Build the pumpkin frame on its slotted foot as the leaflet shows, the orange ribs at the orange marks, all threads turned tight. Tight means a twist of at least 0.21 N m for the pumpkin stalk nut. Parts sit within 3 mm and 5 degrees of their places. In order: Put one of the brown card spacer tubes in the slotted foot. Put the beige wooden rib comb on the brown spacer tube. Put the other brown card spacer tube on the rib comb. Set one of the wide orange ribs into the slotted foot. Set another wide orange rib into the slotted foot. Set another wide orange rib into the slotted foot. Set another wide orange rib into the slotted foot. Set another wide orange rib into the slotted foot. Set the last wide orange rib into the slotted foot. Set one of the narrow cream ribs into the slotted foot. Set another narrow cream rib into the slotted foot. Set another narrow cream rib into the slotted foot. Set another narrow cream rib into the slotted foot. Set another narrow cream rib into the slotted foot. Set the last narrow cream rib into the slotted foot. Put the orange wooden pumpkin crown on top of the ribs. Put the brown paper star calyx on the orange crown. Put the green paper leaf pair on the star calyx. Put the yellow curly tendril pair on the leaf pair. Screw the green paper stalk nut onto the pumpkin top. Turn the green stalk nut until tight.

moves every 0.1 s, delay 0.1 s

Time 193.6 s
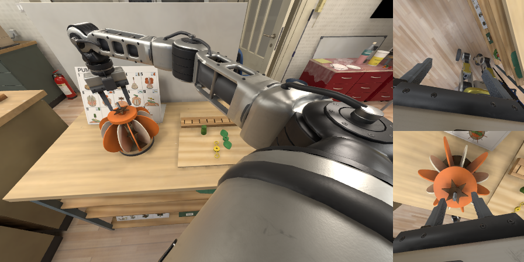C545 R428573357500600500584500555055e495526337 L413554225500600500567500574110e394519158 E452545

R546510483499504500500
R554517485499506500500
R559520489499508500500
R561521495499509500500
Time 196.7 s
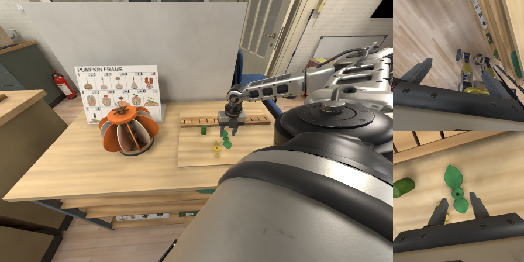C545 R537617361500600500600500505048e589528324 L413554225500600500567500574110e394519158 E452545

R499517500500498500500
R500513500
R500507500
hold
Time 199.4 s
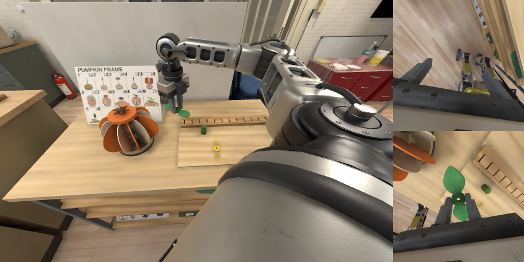C545 R477577359500600499554500584029e547530347 L413554225500600500567500574110e394519158 E452545

R442471499500470501500
R440475498501472501500
R439479498501476501500
R441488499501482500500
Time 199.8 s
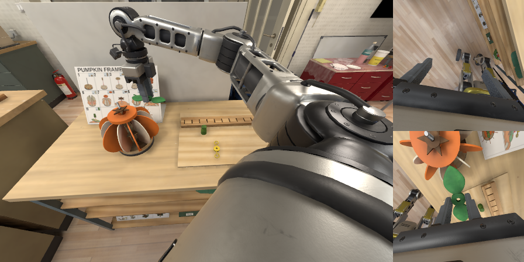C545 R448563359500600499508501600029e513523345 L413554225500600500567500574110e394519158 E452545

R446497500501488500500
R457505500501494501500
R469510500501498501500
R484514501
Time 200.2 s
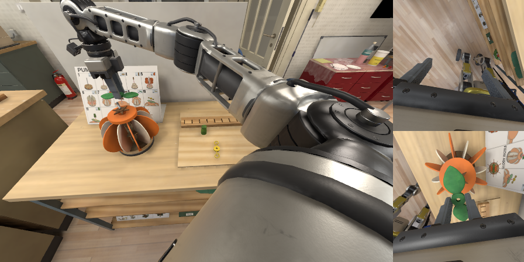C545 R428562358501600499492501600029e495521337 L413554225500600500567500574110e394519158 E452545

R494514501
R499509502
hold
hold
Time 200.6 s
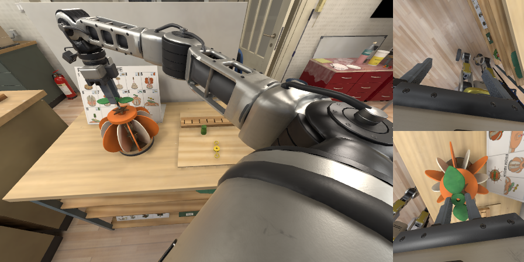C545 R424567358500600500492500600029e490523334 L413554225500600500567500574110e394519158 E452545

hold
R501500500500499500500
R501501500
R501503500
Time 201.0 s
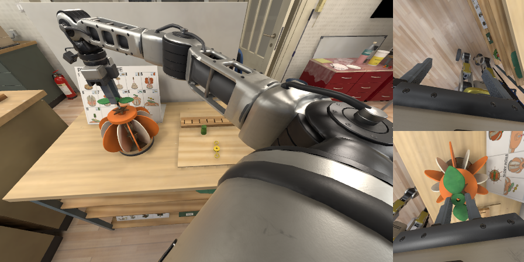C545 R424567358500600500491500600029e491523334 L413554225500600500567500574110e394519158 E452545

R501504500
R500505500
R500505500
R500504500
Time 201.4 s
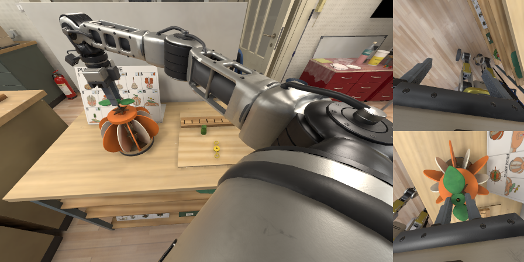C545 R424569358500600500491500600029e491524334 L413554225500600500567500574110e394519158 E452545

R500502500
hold
hold
R500507500
R500514500
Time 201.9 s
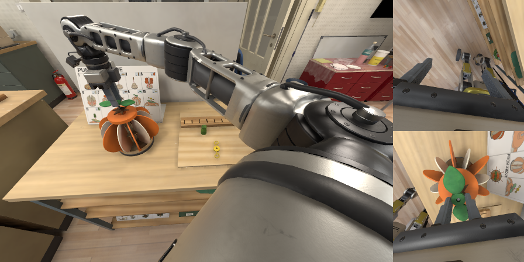C545 R424569358500600500491500600029e491524334 L413554225500600500567500574110e394519158 E452545

R500515500
R500511500
R500506500
hold
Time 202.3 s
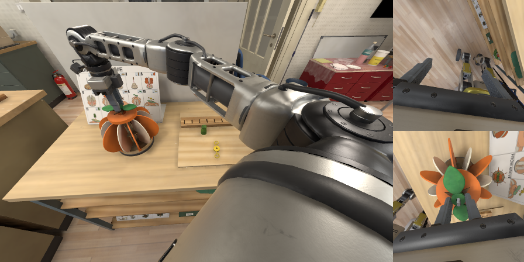C545 R424575358500600500491500600029e492527335 L413554225500600500567500574110e394519158 E452545

hold
R500500500500500500511
hold
hold
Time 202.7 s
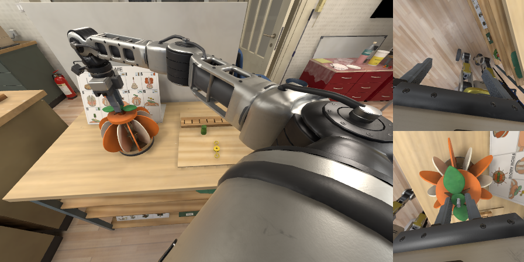C545 R424575358500600500491500600040e492527335 L413554225500600500567500574110e394519158 E452545

hold
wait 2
R501491500
R504482500
R515479498500499500500
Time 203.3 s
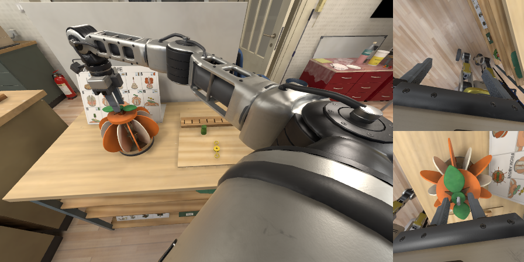C545 R424573358500600500491500600040e492527335 L413554225500600500567500574110e394519158 E452545

R529482496500497500500
R543491495500493500500
R554500493499487500500
R559511492499480500500
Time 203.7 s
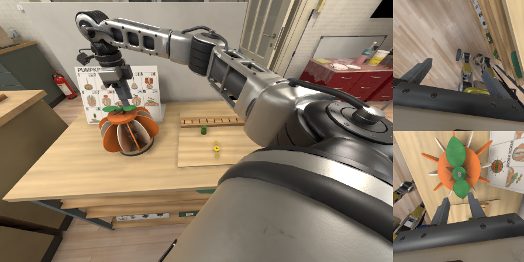C545 R439567356500600501483499599040e505524342 L413554225500600500567500574110e394519158 E452545

R560520492500475499508
R559527492500472499500
R558531492499470499500
R557533492499469499500
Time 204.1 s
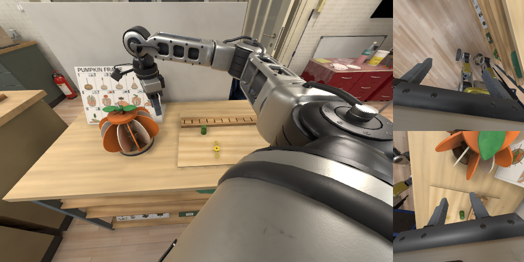C545 R464576353500600501448499585048e533530348 L413554225500600500567500574110e394519158 E452545

R556534492499470499500
R555534492499470499500
R554534493499470500500
R554535493500471500500
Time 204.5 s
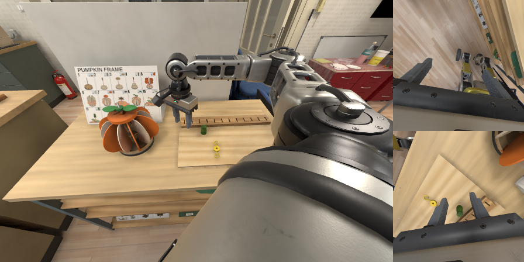C545 R489591349500600500415500553048e558534345 L413554225500600500567500574110e394519158 E452545

R554535493500473500500
R551534493500477499500
R547532493500483499500
R539529494499490500500
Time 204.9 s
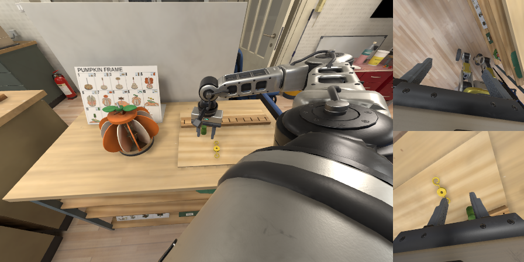C545 R511606346500600500402500519048e578532334 L413554225500600500567500574110e394519158 E452545

R530525496499495500500
R518519498
R509513499
R504507500
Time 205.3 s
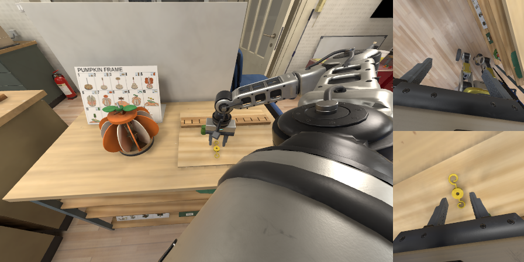C545 R523616345500600500401500512048e586530328 L413554225500600500567500574110e394519158 E452545

R501503500
hold
hold
R499508500500502500500
